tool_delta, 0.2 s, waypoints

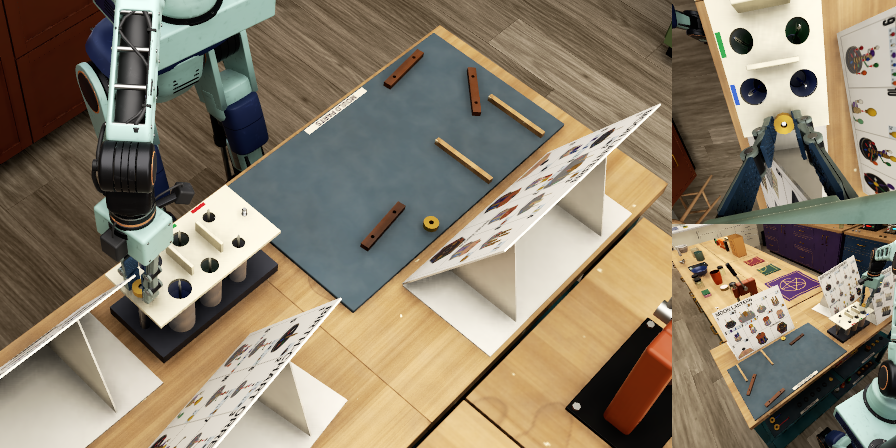R -171 1397 879, 0 100 0, 79 0 -61, 25. Base. Camera 1539, 7 81 58, 100 -9 0

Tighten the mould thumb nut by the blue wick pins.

R500500499500500500511 B500500500
